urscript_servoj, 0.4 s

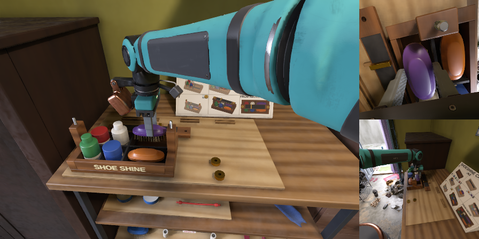R joints -55 16 85 0 78 -52, 491 626 908, 0 0 -100, -95 -31 0, 44. Camera 98 366 1245, 77 32 -55, 38 -92 -1
servoj([-0.9683, 0.2819, 1.4854, 0.0004, 1.3669, -0.9153])
rq_move(152)

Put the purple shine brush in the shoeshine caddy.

servoj([-0.9682, 0.2922, 1.5401, 0.0004, 1.3021, -0.9155])
rq_move(175)
